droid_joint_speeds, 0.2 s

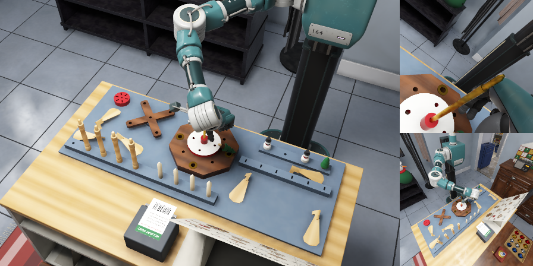R joints 84 41 -97 75 113 -109 -142, 492 -217 923, -2 3 -100, -100 3 3, 32, tips 15 23 124, 24 70 125, 7 70 125, -10 40 65, -22 40 58. Torso joints 707. Base. Camera 1282 65 1948, -58 -25 -78, -40 92 1

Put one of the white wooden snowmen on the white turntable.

[0.19, 0.05, -0.12, 0.29, 0.34, 0.25, 0.62, 0.67, 0.000, 0.000, 0.000, 0.000, 0.000, 0.000, 0.000, 0.000, 0.000, 0.000, 0.000, 0.000, 0.000, 0.000, 0.000, -0.013, 0.000, 0.000, 0.00]
